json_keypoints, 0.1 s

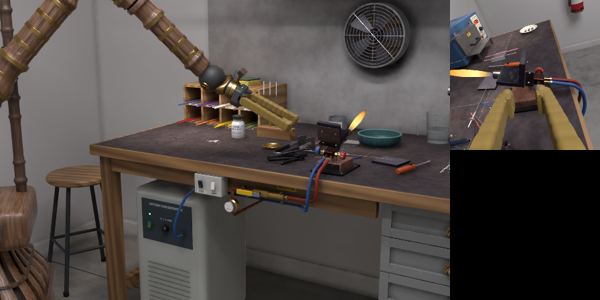R 178 1113 959, 48 76 -45, 78 -60 -18, 38. Camera 2232 477 1363, -95 19 -23, 20 98 -1
{"arm": {"points": [120.9, 1022.5, 1013.3, 155.4, 1130.6, 964.7, 200.5, 1095.8, 954.0]}}

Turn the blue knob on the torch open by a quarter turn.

{"arm": {"points": [133.4, 1029.6, 979.9, 167.8, 1137.6, 931.2, 213.0, 1102.9, 920.5]}}
